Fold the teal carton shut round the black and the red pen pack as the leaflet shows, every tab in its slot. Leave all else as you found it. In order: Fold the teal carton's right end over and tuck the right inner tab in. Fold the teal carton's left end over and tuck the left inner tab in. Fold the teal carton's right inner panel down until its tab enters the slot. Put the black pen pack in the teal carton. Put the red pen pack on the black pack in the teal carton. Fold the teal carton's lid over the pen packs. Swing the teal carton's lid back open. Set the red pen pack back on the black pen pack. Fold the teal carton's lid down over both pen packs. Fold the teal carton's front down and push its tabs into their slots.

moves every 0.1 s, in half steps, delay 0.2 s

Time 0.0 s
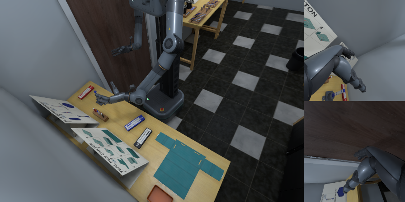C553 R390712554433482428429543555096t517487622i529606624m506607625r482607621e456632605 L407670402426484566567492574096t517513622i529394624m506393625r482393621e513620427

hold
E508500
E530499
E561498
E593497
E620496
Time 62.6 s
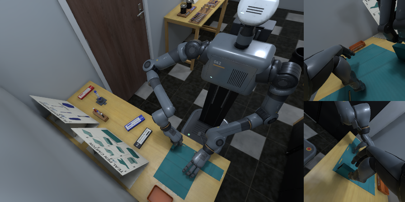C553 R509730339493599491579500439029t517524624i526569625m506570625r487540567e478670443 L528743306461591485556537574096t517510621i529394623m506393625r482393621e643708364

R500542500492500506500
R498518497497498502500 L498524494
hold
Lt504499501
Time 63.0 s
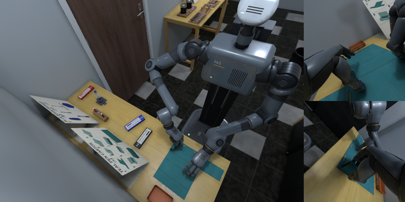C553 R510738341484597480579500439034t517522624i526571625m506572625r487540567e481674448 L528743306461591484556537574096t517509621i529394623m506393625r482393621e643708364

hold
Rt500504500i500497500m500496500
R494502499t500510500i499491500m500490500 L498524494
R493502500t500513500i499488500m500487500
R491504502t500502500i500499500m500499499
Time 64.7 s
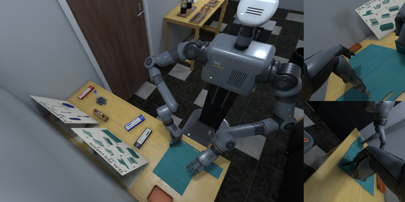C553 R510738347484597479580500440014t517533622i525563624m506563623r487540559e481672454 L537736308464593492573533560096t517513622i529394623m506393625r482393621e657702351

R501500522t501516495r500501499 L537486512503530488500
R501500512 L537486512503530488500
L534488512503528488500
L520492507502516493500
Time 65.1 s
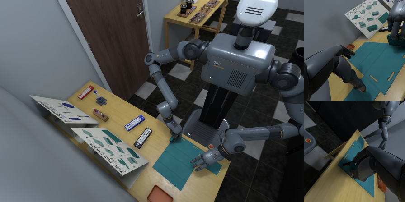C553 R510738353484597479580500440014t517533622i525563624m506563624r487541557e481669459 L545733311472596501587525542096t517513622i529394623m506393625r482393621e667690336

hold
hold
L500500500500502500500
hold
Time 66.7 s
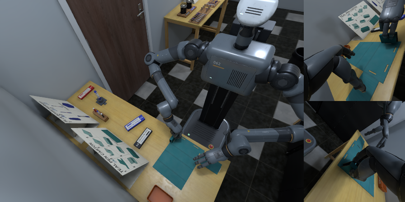C553 R510738353484597479580500440014t517533623i525563624m506563624r487542557e481668460 L549732312476597505592521533096t517513622i529394623m506394625r482393621e671680329

Lm500544455r504557453
Lm500521463r502532450
hold
Lm500501494r500500491
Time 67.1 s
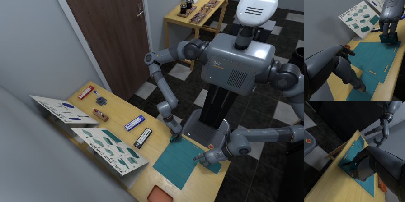C553 R510738353484597479580500440014t517533623i525563624m506563624r487542557e481668460 L549732312476597505592521533072t517513622i529395624m506454586r487458586e671680329

Lr500500497
hold
Rt500509497i500494498m500495498r500501500 L503502500500504500500t500496501i499509501
R501498502t500502500i500499500m500499500r500501500 L509502496497512500500t500491502i499515502
Rt500499500i500501500m500501500r500499500 L517504490497520500500t500489502i499515497
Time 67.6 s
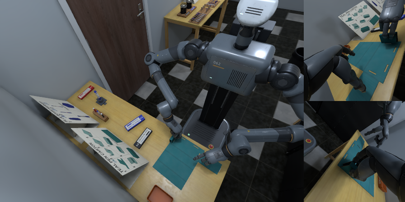C553 R510738353484597479580500440014t517533623i525563624m506563624r487542557e481668460 L549732312476597505592521533071t517513622i529395624m506456575r487460567e671680329

R500498500t500499500i500502500m500502500r500499500 L519504488497524500500t500488499i499513491
R500486500t500499500i500502500m500502500 L519504488497524500500t500489495i499512485
R500456500t500499500i500502500m500503500 L519504488497524500500t500490490i499509488
R499436496500508497500t500492500i501507500m500507500r500499503 L519504488498524501500t500488486i500503494
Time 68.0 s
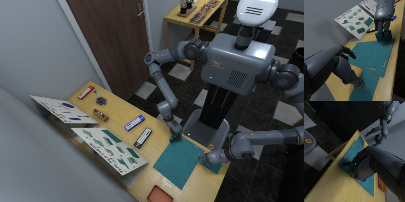C553 R510738353484597479580500440018t517530623i525565624m506564624r487542557e481668460 L552732311477597506596521520049t517500624i527415621m506456575r487460567e673672323

R499440486500524490500t499484500i501514500m500513501r500499505 L519504488498524501500t500492494i500499500
R499454476498540484500t499477499i502520499m500516500r500499505 L519504488497524500500t500496500i500505498m500500498r500500498
R499474468497550480500t500481500i502518500m500518500r500500506 L519504488497524500500t500499497i500502500m500500499r500499500e473420460
R499488468498556477500t500484500i501515500m500518500 L519504488497524500500t500499497i500502499r500500501
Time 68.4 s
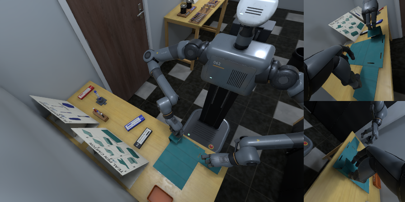C553 R510727352486597480574497433035t517522623i526574625m506573624r487541560e479664461 L556733308478597508597522501030t517486611i527422610m506456575r487460567e672658315

R499496468498558477500t500487500i501514500m500518500r500500503 L519502486497522500500t501493496i500505499m500500498r500500498
R502498469493558478500t500486499i501513499m500517500 L517502490497524500500t500500498i500499500m500500501r500501500
R502500469490558480500t500489498r500500501 L517502492497526500500t499501498r500500501
R501504472488558481500 L520502493497524500500t499502499
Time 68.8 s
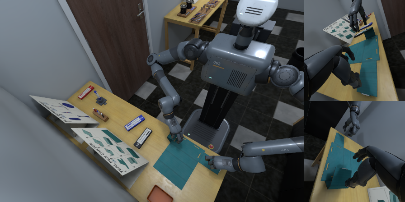C553 R510723346494598483545487412077t517501624i528594625m506593625r487540565e486675462 L560734305479597508596522486027t517484610i526426609m506456574r487460567e667644309

R501506474485558484500i500502500 L518504491497524500500
R500512477482558486500 L519504488497524500500
R503514478479556488500 L519504488498524501500e493508498
R504516479477558490500 L519504488498524501500
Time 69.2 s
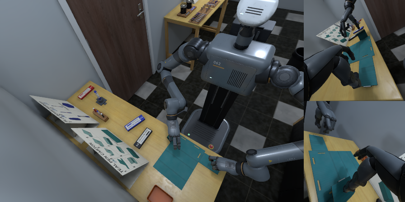C553 R511723338502597475494475403096t517488622i529606623m506607625r487540566e503693463 L565735303480598510591522466026t517483607i527425609m506456575r487460567e668648310

R503516478476558491500 L518504487497524500500
R506514481480548493500e631526474 L516504488497520500500
R506508491490524497500 L508502494499510498500
R503504498497506500500
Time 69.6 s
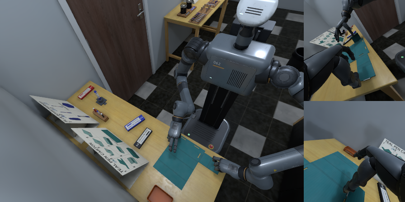C553 R510725334498592461456464417096t517487621i529605624m506607625r487540567e535707459 L568736301481598511585522451026t517483607i527424609m506456575r487460567e666650309

hold
hold
hold
hold
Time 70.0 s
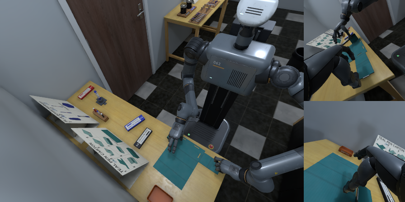C553 R511727332494589456442460428096t517488621i529605624m506607625r487540567e543708457 L570736300483598511581521445026t517483607i527424609m506456575r487460567e666650309

hold
hold
hold
hold
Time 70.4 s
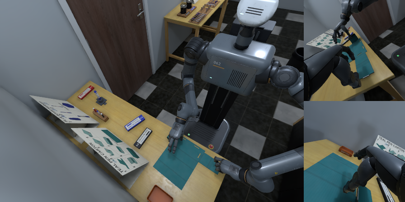C553 R511727331494589456443460428096t517488621i529605624m506607625r487540567e543708457 L570736300483598512581521446026t517483607i527424609m506456575r487460567e666650309

hold
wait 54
R503524498e494498502 L498522501
R505548496500502500500e490498503 L498544501
R505554496 L496552501
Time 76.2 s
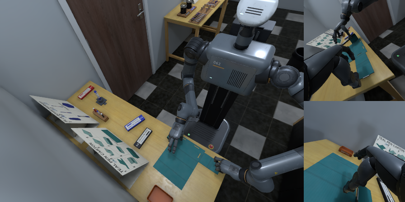C553 R511727331494589456443460428096t517488621i529605624m506607625r487540567e543708457 L570736300483598512581521446026t517483607i527424609m506456575r487460567e666650309

R505550496500502500500e510500497 L497548500
R503542498e502500499 L498540501
R502532499e497500500 L500532500
R501528502e496500501 L500526500
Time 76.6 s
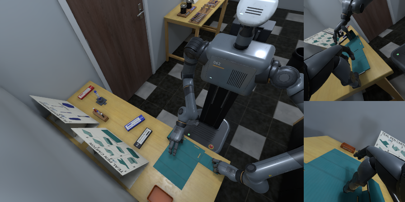C553 R512737331493589456442460429096t517488621i529605624m506607625r487540567e543708458 L569746300483598512581521445026t517483607i527424609m506456575r487460567e662657309

R501524502e493500500 L500520503
R501524502e496500501 L500514500
hold
Rt501497500 Lt501502501
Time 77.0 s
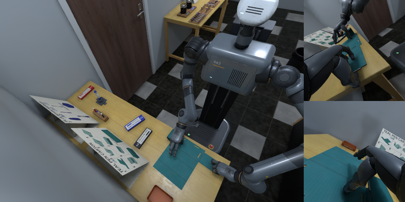C553 R512741330493589456442460429096t516488622i529605624m506607625r487541567e541707457 L569751300483598511581521445026t517483607i527424609m506456575r487460567e660660310

R496522498t502496499 L498512501
hold
Rt502495498 Lt501502502
Rt502495498
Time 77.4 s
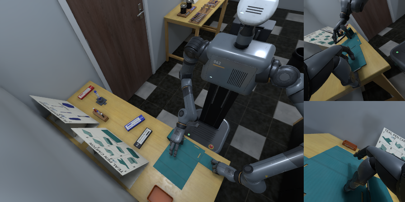C553 R513742331494590457442462428096t516490623i529605624m506607625r487540567e539707457 L569751300483598510581520445026t517482607i527424609m506456575r487460567e660660309

Rt503495498 Lt501502502
Rt503496499
Rt503497499 Lt500503502
Rt503498500
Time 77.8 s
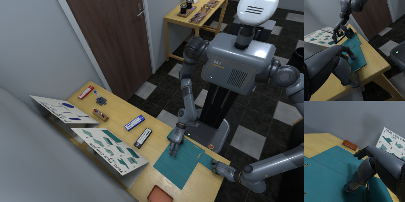C553 R513742331495590457442463428096t516490621i529605624m506607625r487540567e539707457 L569751300483598510581520445026t517483607i527424609m506456575r487460567e660660309

Rt503499500
Rt504500501
Rt504501501 L498512501
Rt504502501r500499500 L495508504t501502502
L490506507
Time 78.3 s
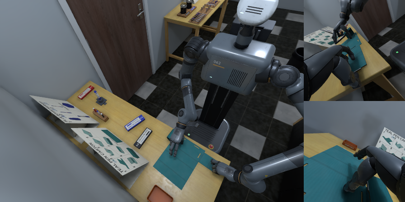C553 R513742331495590458442463428096t517490622i529605624m506607625r487540567e539707457 L569751300483598510581519445027t517483607i527424609m506456575r487460567e660660309

L487506510
Rt504501500 L487508510
L487508510
L489508508t500500501
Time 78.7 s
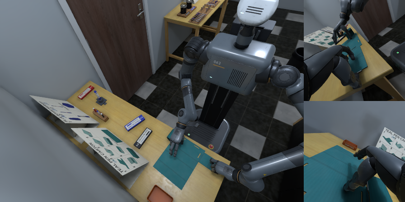C553 R513742331495591458442463427096t517491622i529605624m506607625r487540567e538707458 L567751301483598510581520445028t518485608i527424609m506456575r487460567e660660309

Lt500499500
R495520496r500501500 L490510507t500497500
hold
Lt500496499
hold
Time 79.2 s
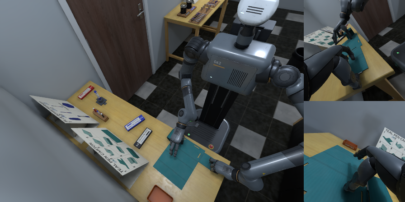C553 R513742331495591458442463427096t517491622i529605624m506607625r487540567e538707458 L567751301484598510582519446030t518486609i527424609m506456575r487460567e659660309

R495520496 L490508507t500495499
hold
Rt505500500 Lt500494499
hold
Lt500493499
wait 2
Rr500499500 Lt500492498
hold
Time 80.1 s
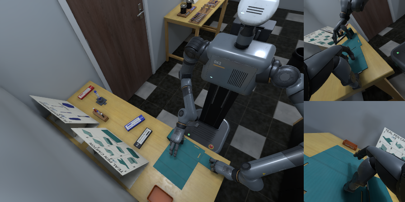C553 R513742331494591458442463427096t517491621i529605624m506607625r487541567e538707458 L567751301484598510582519446029t517486608i527424609m506456575r487460567e660660309

hold
Lt501492498
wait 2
L489504508
Rt505500501 L490502507
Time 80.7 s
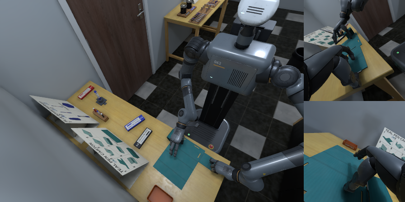C553 R513742331494591458442463427096t517491621i529605624m506607625r487540567e538707458 L567751301484598510582519446027t517484607i527424609m506456575r487460567e660660309

Rr500501500 L489496508
L489488508
R498520497 L487482510
L486478511
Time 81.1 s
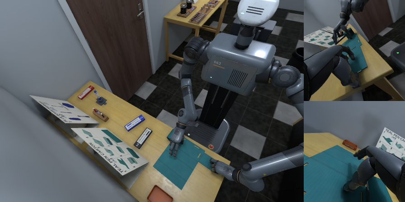C553 R513742331494591458442463427096t517491622i529605624m506607625r487540567e538707458 L568751301483598511582520446027t517483608i527424609m506456575r487460567e660660309

L484476512
L482476513502500503500
Rr500499500 L481478514
L479482516505502504500t501494499
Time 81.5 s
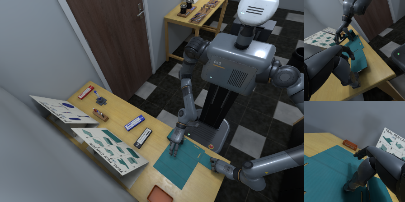C553 R513742331494591458442463427096t517491622i529605624m506607625r487541567e538707458 L567746302483598511582520446026t517483607i527424609m506456575r487460567e661657309

Rt506500500 L478482517508502507500
L476482518507500510500
L474484519507500510500t501496501e497502500
Rt505500500 L480486513507500510500t501499501
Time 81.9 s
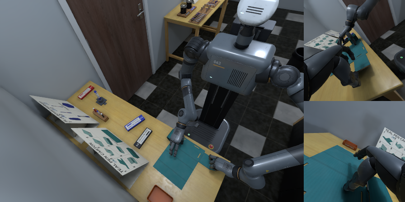C553 R513742331494591458442463427096t517491622i529605624m506607625r487540567e538707458 L564741304480597513581524446024t517481606i527424609m506456575r487460567e662656309

R496520495 L502500493t500501501
L528520474t500502501
Rt504500500 L536534468504500505500t500502501
Rr500501500 L529540473505500506500t500502500
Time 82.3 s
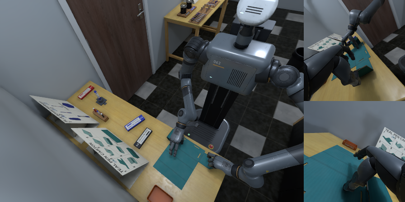C553 R513742331495591458442463427096t518491622i529605624m506607625r487540567e538707458 L561738306474595516579530447022t518479607i527424609m506456575r487460567e662657309

L517542482505500506500t500502500
Rt504500500 L501536492506500508500t500502500
L491524502506500508500t500502500
Rt503501500 L486512508505500506500e490512500
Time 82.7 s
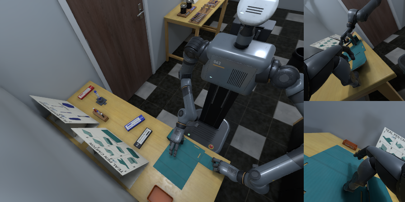C553 R513742331495591458442463427096t518491622i529605624m506607625r487541567e538707458 L568747302470593520577536448025t518482608i527424609m506456575r487460567e663662312

L481506512
Rr500499500 L480500510
L484488509
L488474507
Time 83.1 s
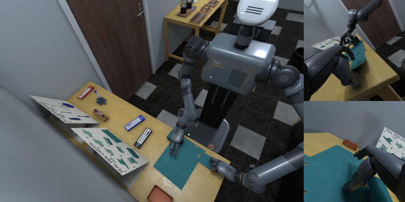C553 R513742331495591458442463427096t518491621i529605624m506607625r487541567e538707458 L565748304466591522576540449027t517483608i527424609m506456575r487460567e661666313

L486460505
L480452510502500499500
L472450519497500492500
R495520496 L465452527492500486500
